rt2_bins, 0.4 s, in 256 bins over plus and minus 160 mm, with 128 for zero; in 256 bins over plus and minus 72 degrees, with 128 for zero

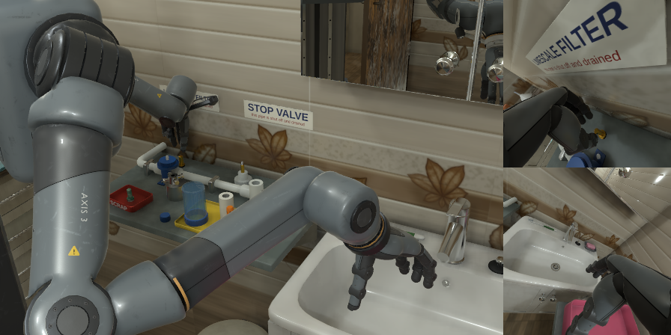R 390 -425 216, 0 1 -100, 100 0 0, 96, tips 17 -13 122, 29 106 123, 6 107 125, -18 107 121. L 512 475 74, 0 1 -100, -16 -99 -1, 27, tips 16 -25 123, 25 -68 125, 6 -68 124, -13 -40 67. Base. Camera -158 -917 819, 48 74 -48, 82 -56 -5

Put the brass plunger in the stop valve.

0 128 128 128 128 128 128 0 128 128 128 128 128 128 128 128 128 128 128 128 129 128 121 128 128 130 183 128 128 128 128 128 128 128 128 128 128 128 128 128 128 128
